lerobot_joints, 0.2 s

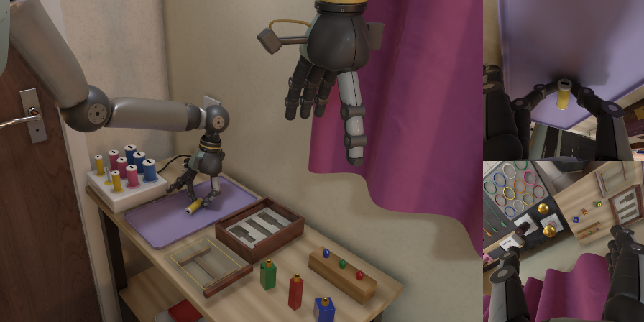R joints 120 22 -118 101 -69 24 76, 529 -110 452, 0 0 -100, 0 100 0, 126, tips 0 -75 145, 23 74 147, 0 74 147, -23 74 147. L joints 16 9 31 59 -32 -93 134, 435 414 24, -25 -13 -96, 69 -72 -8, 16, tips 0 19 144, 23 -90 139, 0 -15 146, -23 -90 140. Torso joints 925. Base. Camera 283 -573 673, 24 85 -47, 96 -27 0
{"right_j1.pos": 120.4, "right_j2.pos": 22.1, "right_j3.pos": -118.2, "right_j4.pos": 101.0, "right_j5.pos": -69.1, "right_j6.pos": 24.4, "right_j7.pos": 76.5, "right_grip.pos": 100, "right_thumb_x.pos": 0.0, "right_thumb_y.pos": -75.3, "right_thumb_z.pos": 145.1, "right_index_x.pos": 23.0, "right_index_y.pos": 73.7, "right_index_z.pos": 146.7, "right_middle_x.pos": 0.0, "right_middle_y.pos": 73.7, "right_middle_z.pos": 146.7, "right_ring_x.pos": -23.0, "right_ring_y.pos": 73.7, "right_ring_z.pos": 146.7, "left_j1.pos": 15.5, "left_j2.pos": 8.8, "left_j3.pos": 30.8, "left_j4.pos": 58.9, "left_j5.pos": -31.8, "left_j6.pos": -93.4, "left_j7.pos": 134.5, "left_grip.pos": 13, "left_thumb_x.pos": 0.0, "left_thumb_y.pos": 19.0, "left_thumb_z.pos": 144.5, "left_index_x.pos": 23.0, "left_index_y.pos": -90.3, "left_index_z.pos": 139.1, "left_middle_x.pos": 0.0, "left_middle_y.pos": -14.7, "left_middle_z.pos": 146.3, "left_ring_x.pos": -23.0, "left_ring_y.pos": -89.6, "left_ring_z.pos": 139.7, "t1.pos": 925.3, "forward.pos": 0.0, "left.pos": 0.0, "turn_left.pos": 0.0}

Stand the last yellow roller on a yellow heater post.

{"right_j1.pos": 120.4, "right_j2.pos": 22.1, "right_j3.pos": -118.2, "right_j4.pos": 101.1, "right_j5.pos": -69.1, "right_j6.pos": 24.4, "right_j7.pos": 76.5, "right_grip.pos": 100, "right_thumb_x.pos": 0.0, "right_thumb_y.pos": -75.3, "right_thumb_z.pos": 145.1, "right_index_x.pos": 23.0, "right_index_y.pos": 73.6, "right_index_z.pos": 146.8, "right_middle_x.pos": 0.0, "right_middle_y.pos": 73.6, "right_middle_z.pos": 146.8, "right_ring_x.pos": -23.0, "right_ring_y.pos": 73.6, "right_ring_z.pos": 146.8, "left_j1.pos": 14.6, "left_j2.pos": 8.3, "left_j3.pos": 31.1, "left_j4.pos": 61.2, "left_j5.pos": -32.1, "left_j6.pos": -93.7, "left_j7.pos": 134.7, "left_grip.pos": 1, "left_thumb_x.pos": 0.0, "left_thumb_y.pos": 10.5, "left_thumb_z.pos": 141.4, "left_index_x.pos": 23.0, "left_index_y.pos": -87.8, "left_index_z.pos": 140.5, "left_middle_x.pos": 0.0, "left_middle_y.pos": -1.3, "left_middle_z.pos": 141.1, "left_ring_x.pos": -23.0, "left_ring_y.pos": -89.9, "left_ring_z.pos": 139.7, "t1.pos": 925.3, "forward.pos": 0.0, "left.pos": 0.0, "turn_left.pos": 0.0}
